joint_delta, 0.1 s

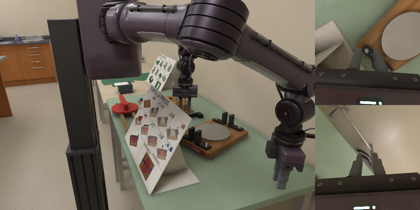R joints 93 65 -119 87 -65 3 -48, 463 -422 968, -1 0 -100, -34 -94 0, 22. L joints 85 33 -111 118 -70 -15 62, 346 102 971, 0 0 -100, 94 -35 0, 25. Torso joints 877. Base. Camera 64 -868 1396, 14 92 -37, 99 -16 -2

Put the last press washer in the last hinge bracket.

R500500500499500500499500 L512592500491505517462500 B500500500
